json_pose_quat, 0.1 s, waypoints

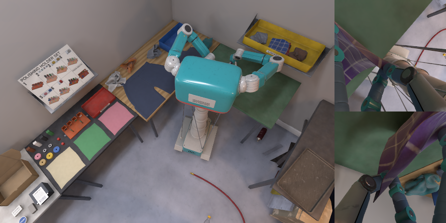R 510 -132 979, 43 19 -88, 30 89 34, 0, tips 0 -4 124, 75 0 122, 0 4 127, -75 0 122. L 273 -55 990, -12 -48 -87, -29 -82 49, 0, tips 0 -3 122, 83 0 119, 0 -9 128, -85 0 117. Base. Camera -792 -85 2350, 40 22 -89, 35 -93 -8
{"right": {"position": [0.510, -0.132, 0.979], "rotation": [0.197, 0.185, 0.953, 0.139], "gripper": 0.000, "thumb": [0.000, -0.004, 0.124], "index": [0.075, 0.000, 0.122], "middle": [0.000, 0.004, 0.127], "ring": [-0.075, 0.000, 0.122]}, "left": {"position": [0.273, -0.055, 0.990], "rotation": [0.256, 0.954, -0.156, -0.020], "gripper": 0.000, "thumb": [0.000, -0.003, 0.122], "index": [0.083, 0.000, 0.119], "middle": [0.000, -0.009, 0.128], "ring": [-0.085, 0.000, 0.117]}, "base": [0.000, 0.000, 0.000]}

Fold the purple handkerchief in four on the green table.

{"right": {"position": [0.494, -0.178, 0.948], "rotation": [0.199, 0.184, 0.953, 0.134], "thumb": [0.000, 0.015, 0.112], "index": [0.076, 0.000, 0.121], "middle": [0.000, -0.027, 0.107]}, "left": {"position": [0.255, -0.105, 0.957], "rotation": [0.285, 0.946, -0.156, -0.020], "thumb": [0.000, -0.015, 0.113], "index": [0.084, 0.000, 0.118], "middle": [0.000, 0.021, 0.110], "ring": [-0.085, 0.000, 0.118]}}
